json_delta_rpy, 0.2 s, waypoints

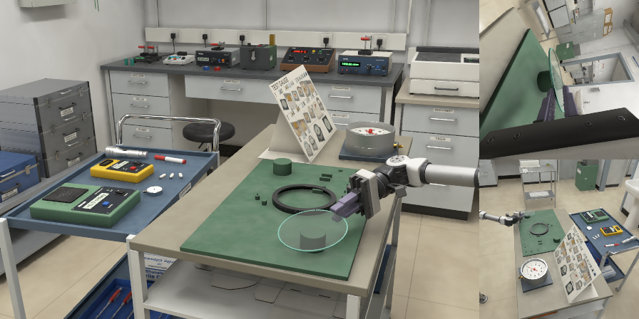R 741 422 81, 56 79 -26, 15 21 97, 15. Base. Camera 549 1543 632, 34 -87 -35, -93 -36 -2

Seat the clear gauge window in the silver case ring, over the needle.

{"arm": {"position": {"x": 0.3, "y": -0.5, "z": -0.1}, "grip": 0.00}, "base": {"forward": 0.1, "left": 0.1, "turn_left": 0.0}}
